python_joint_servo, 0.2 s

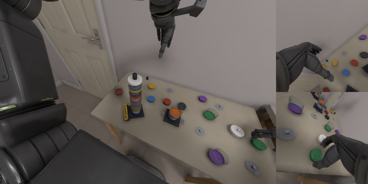R joints 106 80 -121 86 132 -63 -80, 455 -420 39, 0 0 -100, 34 94 0, 59, tips 13 4 104, 20 75 105, 5 75 105, -9 34 56, -18 33 50. L joints 147 34 -116 108 102 -71 68, 483 100 332, 0 0 -100, -100 -1 0, 81, tips 13 10 103, 18 -89 104, 3 -90 105, -11 -90 102, -24 -88 86. Torso joints 621. Base. Camera 123 33 489, 59 29 -75, 44 -90 0
right.servo_j([1.857, 1.399, -2.114, 1.502, 2.298, -1.108, -1.389])
right.gripper.move(0.059)
right.move_thumb(0.013, 0.004, 0.104)
right.move_index(0.020, 0.075, 0.105)
right.move_middle(0.005, 0.075, 0.105)
right.move_ring(-0.009, 0.034, 0.056)
right.move_little(-0.018, 0.033, 0.050)
left.servo_j([2.570, 0.593, -2.033, 1.881, 1.780, -1.246, 1.192])
left.gripper.move(0.081)
left.move_thumb(0.013, 0.010, 0.103)
left.move_index(0.018, -0.089, 0.104)
left.move_middle(0.003, -0.090, 0.105)
left.move_ring(-0.011, -0.090, 0.102)
left.move_little(-0.024, -0.088, 0.086)
torso.move(0.621)
base.move(0.000, 0.000, 0.000)

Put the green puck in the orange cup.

right.servo_j([1.802, 1.379, -2.121, 1.482, 2.325, -1.061, -1.432])
right.gripper.move(0.049)
right.move_thumb(0.013, 0.010, 0.104)
right.move_index(0.020, 0.070, 0.105)
right.move_middle(0.005, 0.070, 0.105)
right.move_ring(-0.009, 0.034, 0.055)
right.move_little(-0.017, 0.033, 0.049)
